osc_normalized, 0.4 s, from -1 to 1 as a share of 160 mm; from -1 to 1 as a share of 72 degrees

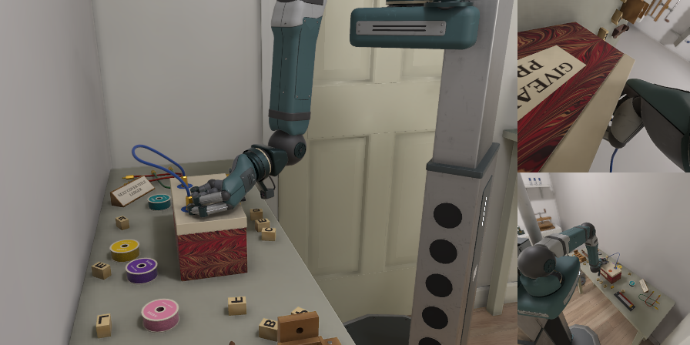R 257 605 919, 78 58 -24, -61 79 -4, 0, tips 13 37 105, 18 58 108, 6 45 63. Base. Camera -278 1175 1241, 52 -79 -32, -84 -55 -2

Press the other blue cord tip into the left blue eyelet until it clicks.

[0.000, 0.013, 0.017, 0.000, 0.000, 0.000, 1.00, -0.011, -0.035, 0.030, -0.008, 0.033, 0.029, 0.000, 0.000, 0.000, 0.000, 0.000, 0.000]
